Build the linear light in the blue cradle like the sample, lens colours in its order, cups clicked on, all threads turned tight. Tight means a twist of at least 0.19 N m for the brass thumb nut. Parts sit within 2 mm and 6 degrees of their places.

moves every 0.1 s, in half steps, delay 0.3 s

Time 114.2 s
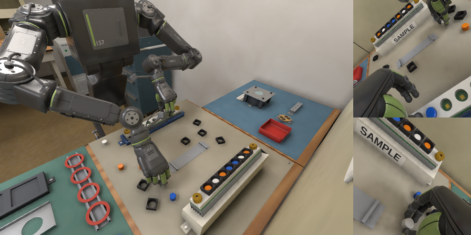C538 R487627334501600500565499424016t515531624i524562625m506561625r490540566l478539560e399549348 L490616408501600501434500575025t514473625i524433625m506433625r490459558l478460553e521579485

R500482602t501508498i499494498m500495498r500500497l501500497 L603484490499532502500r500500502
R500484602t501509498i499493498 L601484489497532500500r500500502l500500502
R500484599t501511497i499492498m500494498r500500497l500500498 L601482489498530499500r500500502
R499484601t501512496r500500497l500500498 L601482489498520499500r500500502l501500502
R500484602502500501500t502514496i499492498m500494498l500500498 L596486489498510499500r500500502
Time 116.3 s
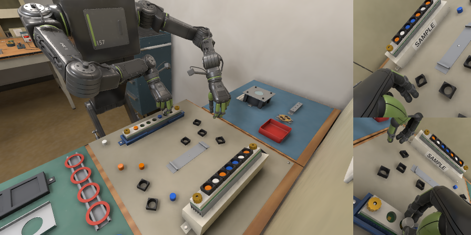C538 R487617415501600500565500424012t515534624i523561625m506561625r489543556l478542551e430558369 L542612403500600500465500593025t514473625i523433625m506433625r490459566l479461559e534556502

R496512502
R497510500t501510497i499494498m500495498
R497506500t500503499i500498499m500498499
R497504500t500499500i500501500m500501500
Rt500497500i500503500m500503500
Rt500496500i500506500m500506500
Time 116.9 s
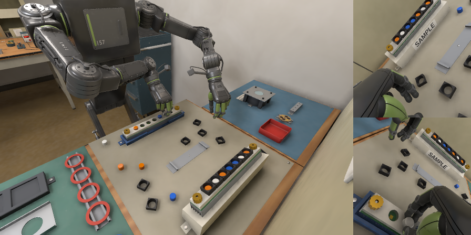C538 R487619415501600500565500424012t515534624i523561625m506561625r489543556l478542551e429559370 L542612403500600500464500593025t514473625i523433625m506433625r490459566l479461559e534556502

R497500500t500495500i500507500m500506500r500498504l500499504
R496494499i500507501m500506501l500499503
R494482495r500498507l501498506
R489468485i500501500m500501500r500500504l501500503e497472482
R470470461i500498500m500498500r500500504l500500503e480458459
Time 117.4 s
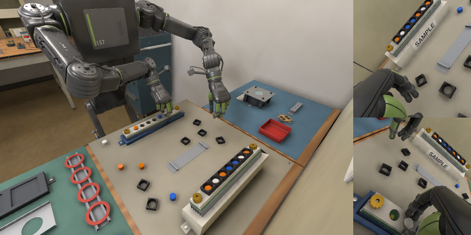C538 R487620415501600500565500424021t515529624i523565625m506565625r490543557l478541552e429559370 L542612403500600500464500593025t514473625i523433625m506433625r490459566l479461559e534556502

R451480435l500500502e451460440
R439486420i500498500r500500502
R441488424l501500501 Le503490497
R465492455r500499501l501500501 Le507480495
R486496486 Le510474495
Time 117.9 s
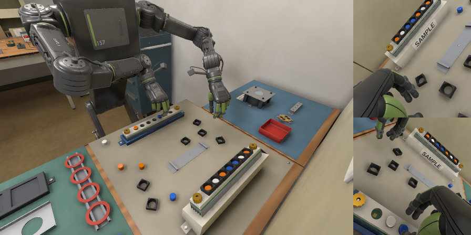C538 R481614407501600500565500424026t515526624i523568626m506567626r490541564l478540558e424552362 L543612403500600500464500593025t514473625i523433625m506433625r490459566l479461559e534556502

Rr500499501 Le510472495
R500498503500500500500 Le509472492
R494498495 L493494499e508474491
R472494465 L478490495e505484491
R449488433 L461484491500500500500
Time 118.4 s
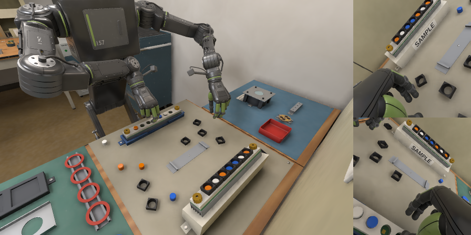C538 R474613396501600500565500424025t515526624i523567625m506567626r490540566l479540559e414548354 L543612403500600500464500593025t514473625i523433625m506433625r490459566l479461559e535551502

R438488419 L429488485500498500500
R438486419 L407492479500496500500
R441486418 L397498479500494500500
R441488418 L396500478500492500500
R439488420 L396502478500490500500e487528434
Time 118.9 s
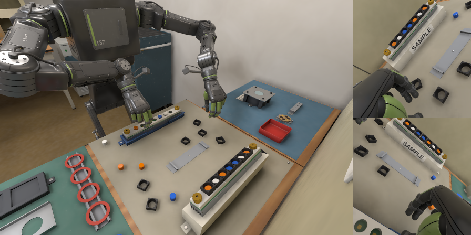C538 R466611384501600501565500424025t515526624i523567625m506567626r490540566l479540559e400544347 L535610401500600500464500593025t514473625i523433625m506433625r490459566l479461559e537548499

R439486420e387480501 L394502476500490500500
R439486420 L396504477500490500500
R439488420 L396504477502490501500
R441486421 L396504477502488501500
R441486421 L397504479500488500500e453534416
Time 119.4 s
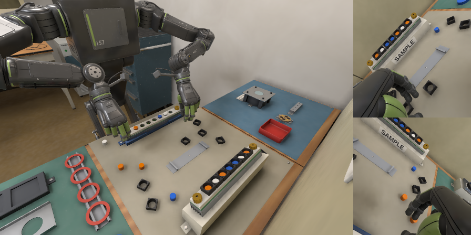C538 R450608362501600500565500424025t515526624i523567625m506567626r490540566l479540559e370536342 L507611394500600500456500590025t514473625i523433625m506433625r490459566l479461559e534556484

R442486420 L397504479500490500500e445530414
R445488425 L397502479500490500500e436528415
R458490444 L399504480500488500500
R471490463 L397504479500488500500
R486494483 L397504479500490500500
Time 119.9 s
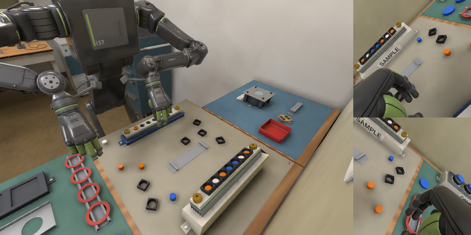C538 R434605339501600500565500424025t515526624i523567625m506567626r490540566l479540559e345531348 L479612387500600500447500585025t514473625i523433625m506433625r490459566l479461559e522566461

L399504480500492500500e412516436
L401506481500492500500e408510441
L399508480500492500500e402510449
L402518480500492500500e401512459
L411528482500494500500
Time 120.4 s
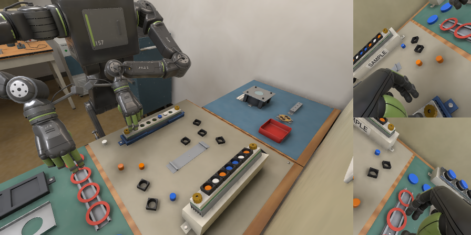C538 R427604329501600500565500424025t515526624i523567625m506567626r490540566l479540559e338530352 L451614381500600501439500579025t514473625i523433625m506433625r490459566l479461559e501573442

L437532488e431520492
L467532496e461520506
L489520501
hold
hold
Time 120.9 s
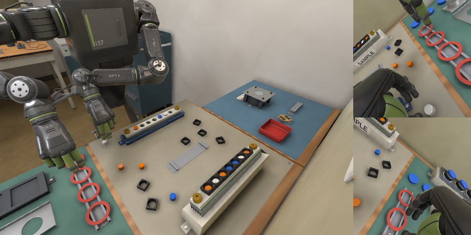C538 R427604329501600500565500424025t515526624i523567625m506567626r490540566l479540559e338530352 L427620375501600501434499575025t514473625i523433625m506433625r490459566l479461559e477577432

L502498501
L502500501
L503510503
L504520501497500500500e495516512
L504526501e491522516
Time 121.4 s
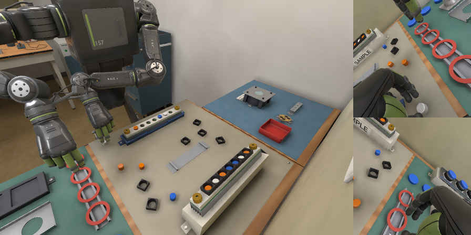C538 R427604329501600500565500424025t515526624i523567625m506567626r490540566l479540559e338530352 L426623374500600501434499575025t514473625i523433625m506433625r490459566l479461559e475578433

L502526504t501494500i500506500m500506500e487520515
L500516503i500510500m500510500
Lt500494500i500505500m500505500
L499500502t500499500i500503500m500505500
L500496503t501494498i500502499m500501499
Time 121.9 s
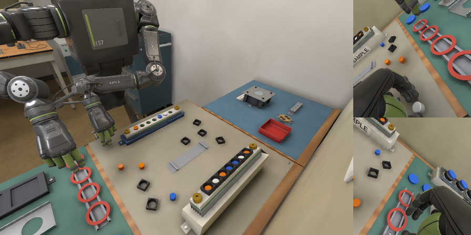C538 R427604329501600500565500424025t515526624i523567625m506567626r490540566l479540559e338530352 L426628374500600500434500575023t515472625i523434625m506434625r490459566l479461559e474582436

L502480504t501488496i499505498m500504498r500500497l500500498e496504502
L506458505
L521438512t501490497i499505498r500500497l501500497
L542424522r500500497
L565436534i499506498m500505498l501499498
